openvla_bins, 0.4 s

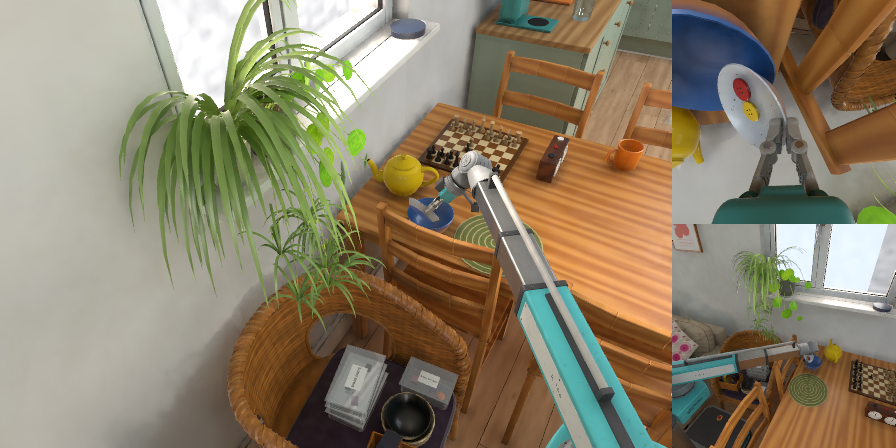R 283 -44 1532, -56 61 56, -25 52 -82, 2. Camera 1194, -7 -71 -70

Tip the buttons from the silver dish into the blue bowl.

131 108 121 79 117 156 1
